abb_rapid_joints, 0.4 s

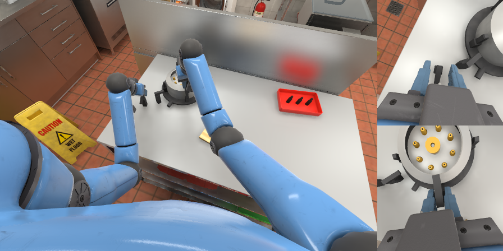R joints -33 49 68 -2 -100 6, 641 136 1046, 26 12 -96, 44 -90 0, 19. L joints 18 14 114 7 -95 -9, 584 352 1002, 56 6 -82, 11 -99 0, 38. Torso joints 696. Base. Camera 97 14 1606, 50 11 -86, 21 -98 0
T_ROB_R: MoveAbsJ [-32.9,48.9,68.1,-2.3,-100.1,6.1], vmax, fine, tool0;
T_ROB_R: g_MoveTo 19.5;
T_ROB_L: MoveAbsJ [17.9,14.3,114.2,6.5,-94.5,-9.3], vmax, fine, tool0;
T_ROB_L: g_MoveTo 37.7;
Set_torso [696.1];
Set_base [0.0,0.0,0.0];

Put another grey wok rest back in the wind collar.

T_ROB_R: MoveAbsJ [-32.7,47.1,67.9,-2.0,-97.3,6.2], vmax, fine, tool0;
T_ROB_R: g_MoveTo 10.2;
T_ROB_L: MoveAbsJ [18.2,11.8,110.9,7.0,-88.8,-9.9], vmax, fine, tool0;
Set_base [0.1,0.2,0.0];
